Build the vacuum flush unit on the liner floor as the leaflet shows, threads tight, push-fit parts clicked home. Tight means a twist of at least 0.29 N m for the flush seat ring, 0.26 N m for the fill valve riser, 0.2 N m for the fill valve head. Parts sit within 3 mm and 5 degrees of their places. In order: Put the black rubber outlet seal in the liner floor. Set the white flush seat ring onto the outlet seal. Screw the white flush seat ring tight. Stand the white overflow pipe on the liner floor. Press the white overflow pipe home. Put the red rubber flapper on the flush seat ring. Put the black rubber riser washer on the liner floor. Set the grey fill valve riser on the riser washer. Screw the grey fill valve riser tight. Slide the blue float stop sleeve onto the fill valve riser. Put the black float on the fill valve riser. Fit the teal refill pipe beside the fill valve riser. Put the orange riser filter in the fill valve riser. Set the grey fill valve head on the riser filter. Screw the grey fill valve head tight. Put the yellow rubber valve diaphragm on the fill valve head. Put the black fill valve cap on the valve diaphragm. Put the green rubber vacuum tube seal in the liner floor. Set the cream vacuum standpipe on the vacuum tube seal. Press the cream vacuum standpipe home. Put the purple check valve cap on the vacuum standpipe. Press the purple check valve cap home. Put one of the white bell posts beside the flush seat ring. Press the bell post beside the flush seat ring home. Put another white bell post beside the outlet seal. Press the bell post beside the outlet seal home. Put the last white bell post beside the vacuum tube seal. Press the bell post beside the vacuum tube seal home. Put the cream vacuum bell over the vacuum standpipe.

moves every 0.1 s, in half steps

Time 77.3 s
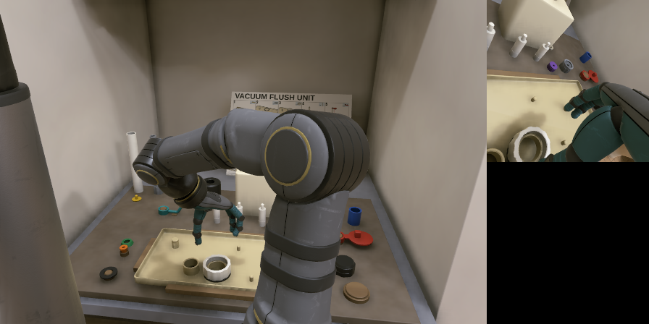C523 R486604399500600500588500547065t512500604i518578605m504578605e518535332

R502438501e503442500
R503440500e500442500
R503440500e500440500
R503438500e500440500
R502440501e500440500
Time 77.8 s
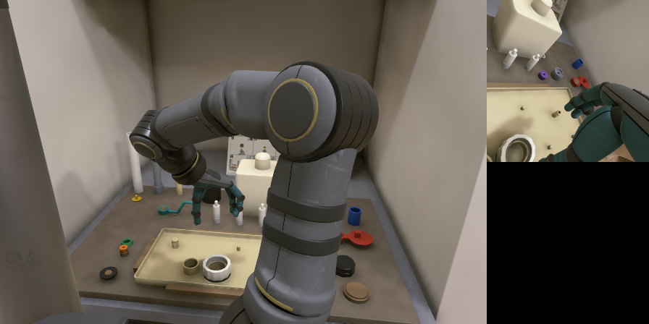C523 R487593399500600500588500547065t512500604i518578605m504578605e519524332

R502444501e497440500
R502442501e497440500
R500442500e500440500
R502440501e500440500
R502440501e500440500
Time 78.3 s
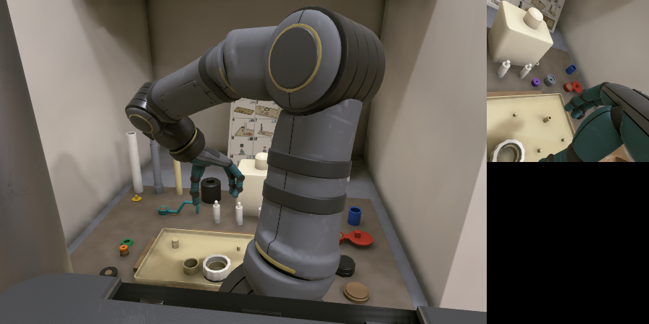C523 R487582399500600500588500547065t512500604i518578605m504578605e519512333

R502440501e500440500
R502440501e500440500
R502440501e500440500
R503440500e500440500
R503444500e498440499
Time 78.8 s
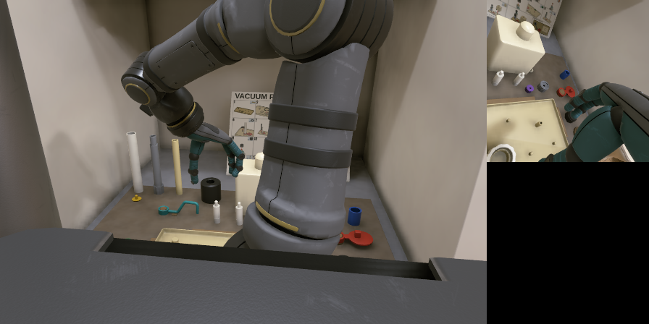C523 R487571399500600500588500547065t512500604i518578605m504578605e519501333

R503452500e493440499
R502464501e493450499
hold
hold
hold
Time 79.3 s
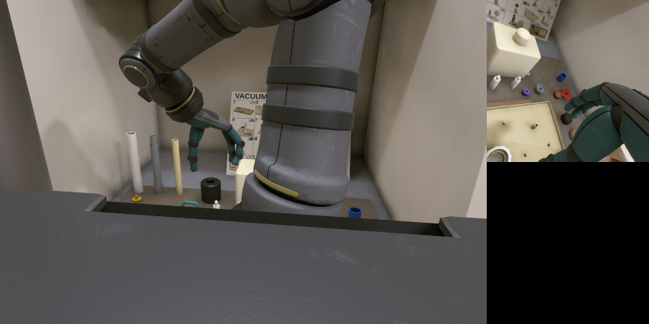C523 R487565399500600500588500547065t512500604i518578605m504578605e518493332

hold
hold
B500504500
B500514500
B500528500
R494500501 B500542500
